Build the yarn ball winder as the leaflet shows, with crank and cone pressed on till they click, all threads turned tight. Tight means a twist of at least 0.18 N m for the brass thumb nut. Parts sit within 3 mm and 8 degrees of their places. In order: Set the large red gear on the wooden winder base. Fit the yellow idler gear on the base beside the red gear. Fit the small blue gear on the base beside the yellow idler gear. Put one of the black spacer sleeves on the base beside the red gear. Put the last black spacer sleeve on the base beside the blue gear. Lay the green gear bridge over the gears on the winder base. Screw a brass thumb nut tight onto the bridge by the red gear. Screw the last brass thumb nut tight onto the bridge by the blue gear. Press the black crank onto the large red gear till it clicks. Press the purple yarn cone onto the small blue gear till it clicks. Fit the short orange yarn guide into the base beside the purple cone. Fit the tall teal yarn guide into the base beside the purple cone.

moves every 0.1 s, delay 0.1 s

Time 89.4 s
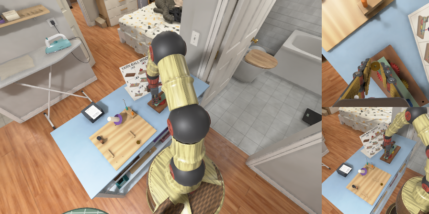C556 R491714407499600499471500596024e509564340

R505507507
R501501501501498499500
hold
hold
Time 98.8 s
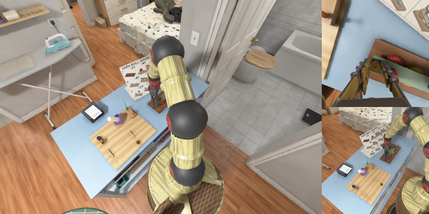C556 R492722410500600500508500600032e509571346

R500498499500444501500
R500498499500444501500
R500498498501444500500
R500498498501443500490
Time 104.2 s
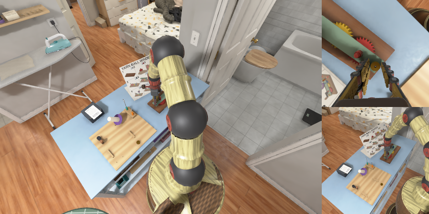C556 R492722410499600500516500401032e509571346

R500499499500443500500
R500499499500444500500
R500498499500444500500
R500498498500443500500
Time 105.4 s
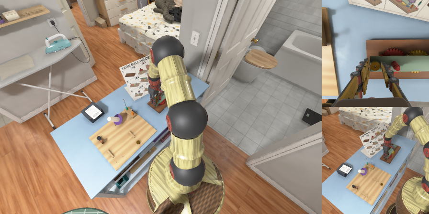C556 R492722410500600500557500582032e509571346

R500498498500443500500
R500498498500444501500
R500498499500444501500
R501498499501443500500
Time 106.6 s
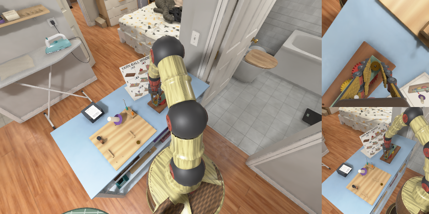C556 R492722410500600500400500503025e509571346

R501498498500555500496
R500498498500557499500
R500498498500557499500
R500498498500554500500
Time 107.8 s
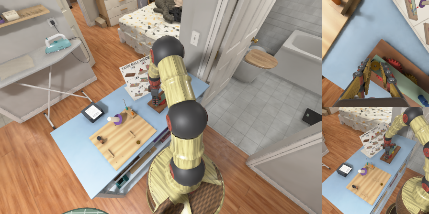C556 R492722410500600500513500599025e509571346

R499498499500555500500
R499498499500556500500
R500498499501556500500
R500498499501556500500
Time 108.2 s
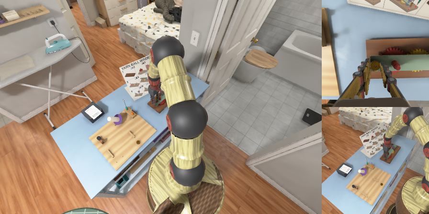C556 R492722410500600499580500560025e509571346

R500498500500557500500
R500498500500557500500
R500498500500556500500
R500498500501554499500
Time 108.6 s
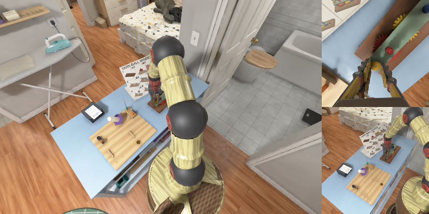C556 R492722410499600499598500482025e509571346

R501498500501541499500
R501498500501527500500
R501498500500520500500
R501498500500519500500
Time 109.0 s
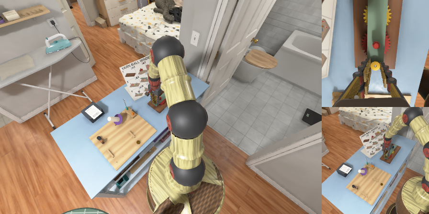C556 R493722410499600500575500434025e509571346

R501498500501519499500
R501498500501521499500
R501498500501533499500
R501498499500547500500
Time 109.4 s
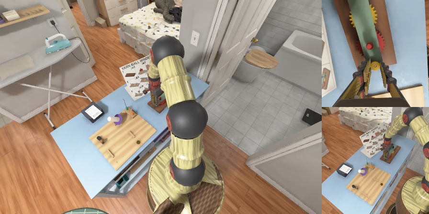C556 R492722410500600500555500417025e509571346

R502498499500555500500
R502498499500554499500
R502498499500541499500
R502498499500527499500
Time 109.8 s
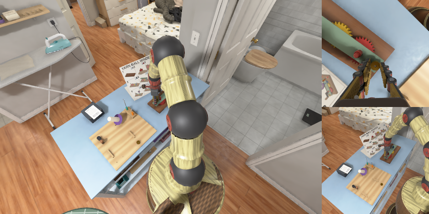C556 R492722410499600500485500401025e509571346

R502498499500520500500
R501498498500519499500
R501498498500519499500
R501498498500521499510
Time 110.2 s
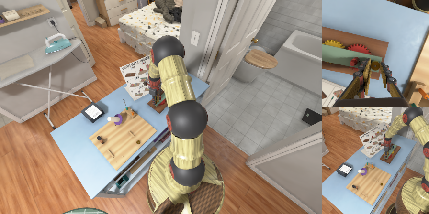C556 R492722410500600500449500414025e509571346

R502498498500533500507
R502498498500544500500
R501498498500532499500
R501498498500513499500
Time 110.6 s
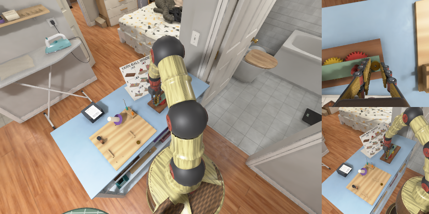C556 R493722410499600500414499449025e509571346

hold
hold
hold
hold
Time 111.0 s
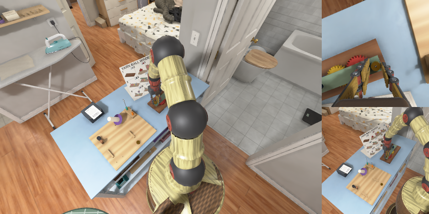C556 R492722410500600500412500453032e509571346

hold
hold
R500497498
hold
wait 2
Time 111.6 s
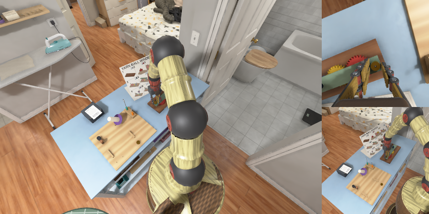C556 R492722410500600500412500453032e509571346

hold
R500498498500496500500
R500498498500477500500
R500498499500456500500
R500498499500446500500
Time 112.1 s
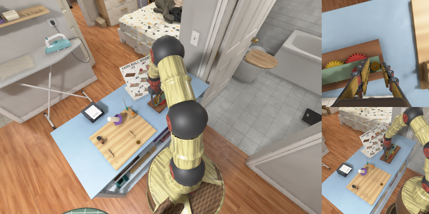C556 R492722410500600500424500435032e509571346

R500499499500444501500
R500499498500444501500
R501498498500443500500
R500497498501443500500
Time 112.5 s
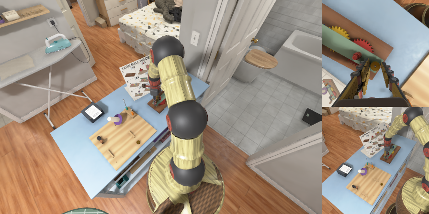C556 R492722410500600500507500400032e509571346

R500498499500443500500
R500499499500444500500
R500499499500444500500
R500498498500444501500
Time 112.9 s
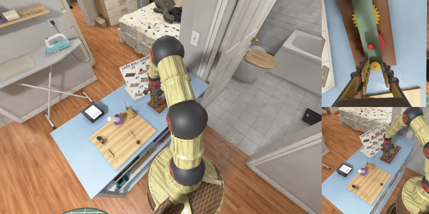C556 R492722410500600500571500429032e509571346

R500498498500443501500
R500498499500443500500
R500498499500444500500
R500498499500444500500
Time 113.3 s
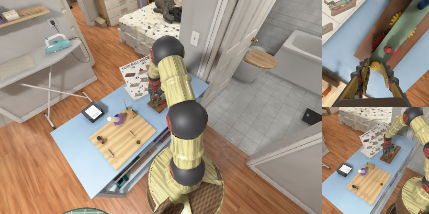C556 R492722410500600500600500505032e509571346

R500498498500443500500
R500498498501443500500
R500498499501444501500
R500498499500444501500
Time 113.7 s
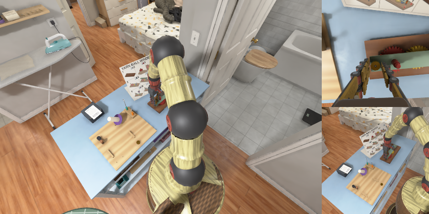C556 R492722410500600500556500583032e509571346

R500498499500443500500
R500499499500443500500
R500499498500444500500
R500498498501444500500
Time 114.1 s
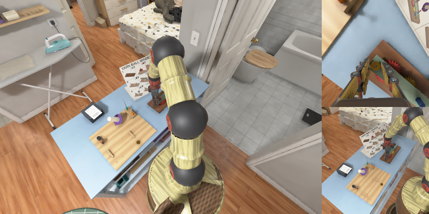C556 R492722410500600500477500597032e509571346

R500498498501443500500
R500498498500443500500
R500498499500444500490
R500498499500444501500
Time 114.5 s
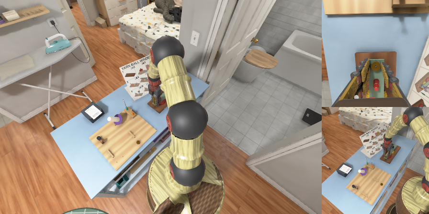C556 R492722410500600500418500558032e509571346

R500498499500447501500
R500498499500466500500
R500498499500491500500
R500498498500521500500
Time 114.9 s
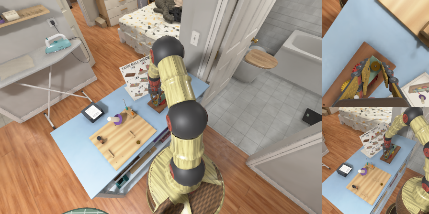C556 R492722410500600500400500501028e509571346

R501498498500544500500
R501498498500555500500
R501498498500557499496
R501498498500557499500
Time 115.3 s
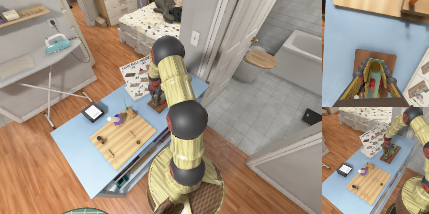C556 R492722410499600500426499567025e509571345

R501498498500557499500
R501498498500557500500
R500498498500556500500
R500498498499556500500
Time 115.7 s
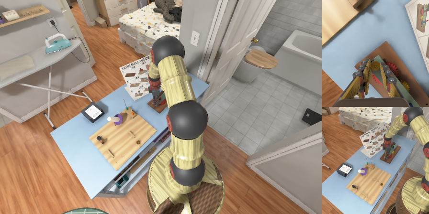C556 R493722410499600501489499599025e509571345

R500498498499556500500
R500498498499557500500
R500498498500557500500
R500498498500557500500
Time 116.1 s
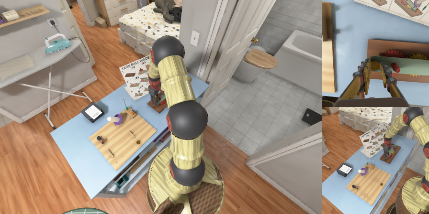C556 R492722410500600500566500575025e509571345

R500498498500556500500
R500498498499556500500
R500498498499557500500
R500498499500557500500
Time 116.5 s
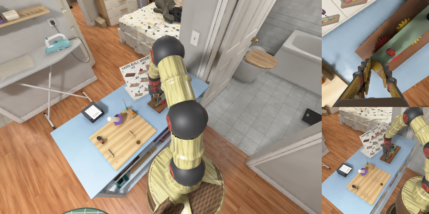C556 R493722410500600500600500503025e509571346

R500498499500554500500
R500498499500541499500
R500498499500527499500
R500498499501520500500
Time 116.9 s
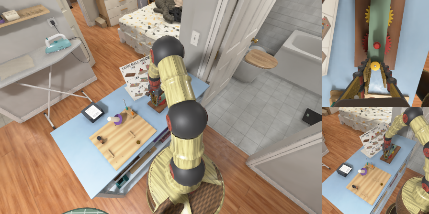C556 R492722410500600499580500439025e509571346

R500498499501519500500
R501498499500519500500
R501498499500521500500
R501498499500534500500
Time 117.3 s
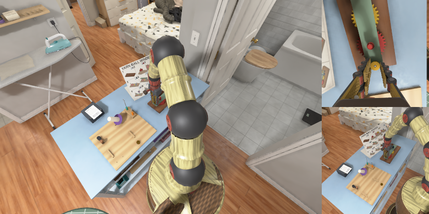C556 R493722410499600500559500419025e509571346

R501498499500547499500
R501498499500555499500
R501497499500554499500
R501497499501541499500
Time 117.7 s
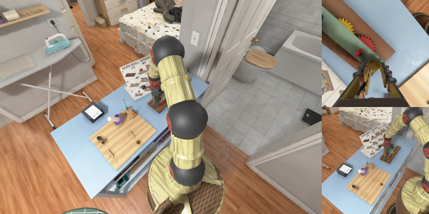C556 R493722410499600500486500401025e509571346

R501497498501527499500
R501497498500520500500
R501497498500519500500
R501498498500519499500
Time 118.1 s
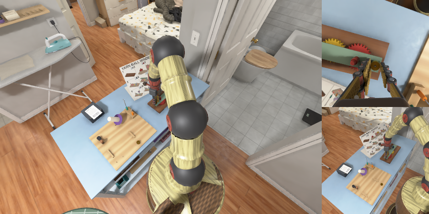C556 R493722410499600500456500410025e509571346

R501498498500521499510
R501498498500534500507
R501498498500544500500
R501498498500532499500
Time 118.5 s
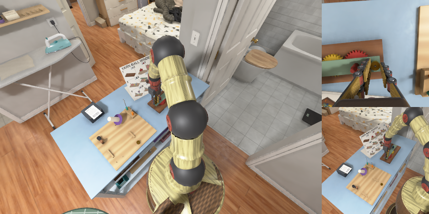C556 R492722410499600500418499443025e509571346

hold
R501498498500502500500
hold
hold
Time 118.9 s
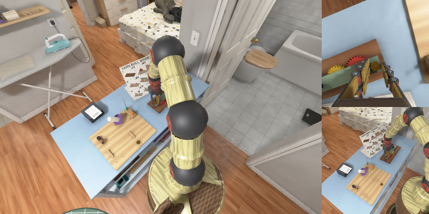C556 R493722410499600500412500453032e509571346

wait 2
R500498499500496500500
R500498499500477500500
R500498498500457500500
R500498498500446500500
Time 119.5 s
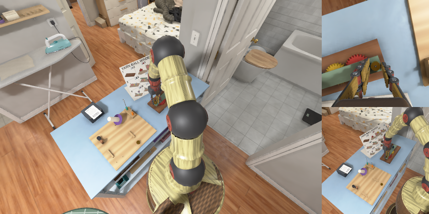C556 R493722410500600500425500434032e509571346

R500498498500444500500
R500498499500444500500
R500498499500443500500
R500498499500443501500
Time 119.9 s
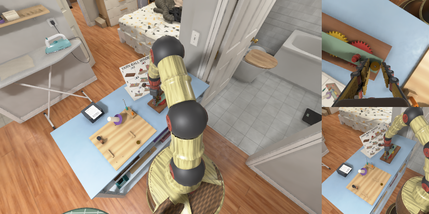C556 R493722410500600500486500401032e509571346

R500498498500444501500
R500498498501444500500
R500498499501444500500
R500498499500444500500
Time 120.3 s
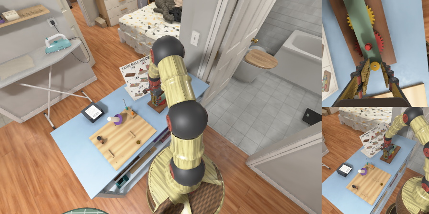C556 R492722410500600501571500429032e509571345

R500498499500444500500
R500499499500443500500
R500498498500443500500
R500498498500444500500
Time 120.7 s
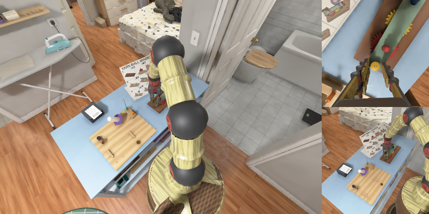C556 R492722410500600500600500494032e509571346

R500498498500444500500
R500499499500444500500
R500498499500444500500
R500498499500443501500
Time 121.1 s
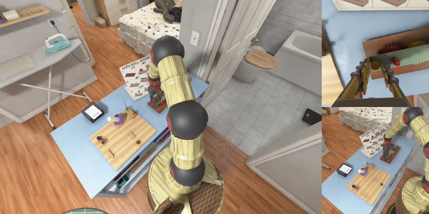C556 R492722410500600500572500569032e509571346

R500498499500443501500
R500498499500444500500
R500498498501444500500
R500498498501444500500
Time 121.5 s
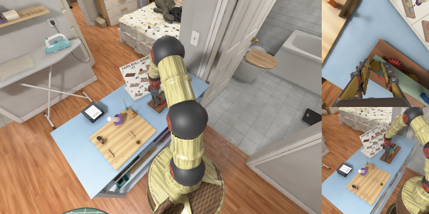C556 R492722410500600500499500600032e509571346

R500498498500444500500
R500498499500443500500
R500499499500443501490
R500499499500444501500
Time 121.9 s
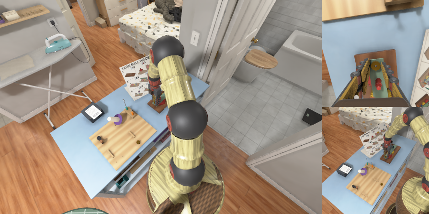C556 R492722410500600500425500567032e509571346

R500498498500448500500
R500498498501466500500
R500498498501491500500
R501498498500521500500
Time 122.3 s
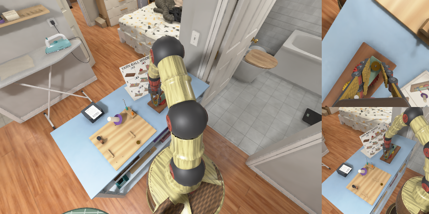C556 R492722410500600500400500504027e509571345

R501498498499544500500
R501498498499555500500
R501498498500558499496
R501498498500558499500
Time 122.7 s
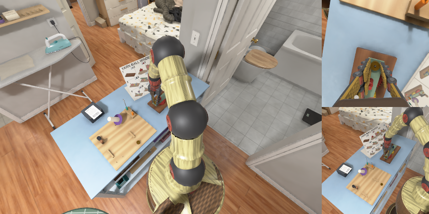C556 R492722410499600500419499559025e509571345

R501498498500558499500
R501498498499558500500
R501498497499558500500
R501498497500558500500
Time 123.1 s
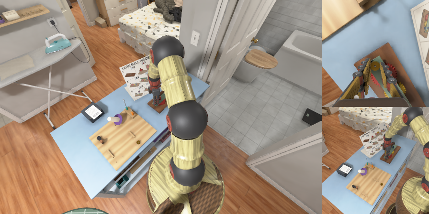C556 R493722410499600500489500599025e509571345

R500498497500558499500
R500498497499557500500
R500498498499557500500
R500498498499558500500
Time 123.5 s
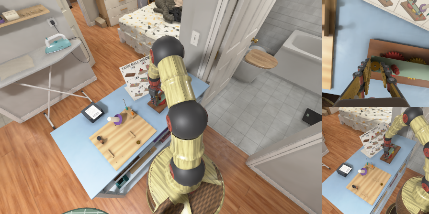C556 R492722410500600501566500576025e509571345

R500498498500558500500
R500498498500557500500
R500497498500554500500
R500497498500541500500
